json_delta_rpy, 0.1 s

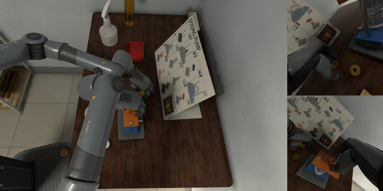R 614 55 187, 0 -1 -100, 98 -18 0, 27, tips 17 25 123, 26 69 124, 6 69 124, -15 69 121. L 699 192 17, 0 1 -100, -80 60 0, 45, tips 17 -16 124, 26 -78 125, 6 -77 125, -15 -77 121. Camera 555 -217 844, 17 42 -89, 96 -27 5

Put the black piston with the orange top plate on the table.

{"right": {"position": {"x": 0.5, "y": -0.1, "z": -1.3}, "grip": 0.22, "index": {"index_x": -0.2, "index_y": -1.6, "index_z": 0.0}, "middle": {"middle_x": 0.0, "middle_y": -2.4, "middle_z": 0.0}, "ring": {"ring_x": 0.2, "ring_y": -2.3, "ring_z": 0.0}}, "left": {"index": {"index_x": -0.1, "index_y": 0.9, "index_z": 0.0}}}
